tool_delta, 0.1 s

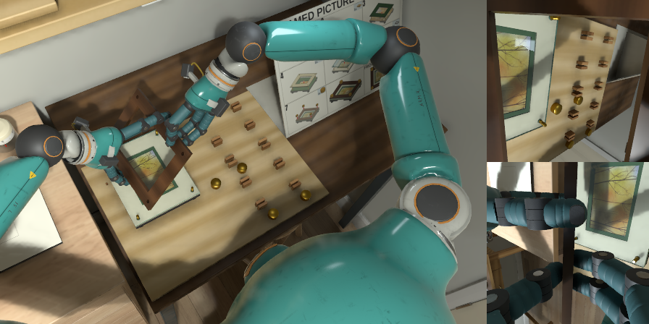R -63 718 438, -52 74 -42, 58 67 47, 2, tips 0 -10 145, 12 10 146, -12 8 146. L -130 776 448, 59 69 42, 52 -72 45, 126, tips 0 88 137, 12 -87 139, -12 -87 138. Base. Camera 1728, 9 87 48, 100 -10 0

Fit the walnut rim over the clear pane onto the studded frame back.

R500500500500501499498t500499500i500501500m500501500 L500500501t500490506i500508504m500508504 B500500500
